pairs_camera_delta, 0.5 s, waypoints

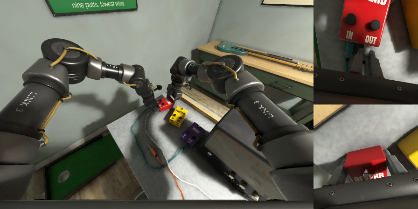R 98 -16 746, -18 74 65, 42 65 -63, 74. L -8 28 692, 28 56 78, 43 65 -63, 13. Base. Camera 549, 0 -69 -72

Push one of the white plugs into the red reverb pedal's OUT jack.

R: position x=-7 y=+4 z=+0 rotation rx=-0.3 ry=-0.1 rz=+0.6 grip=-10 | L: position x=-9 y=+4 z=-3 rotation rx=+0.9 ry=+1.2 rz=-1.0 grip=-13 | base forward=+0 left=+0 turn_left=+0.0
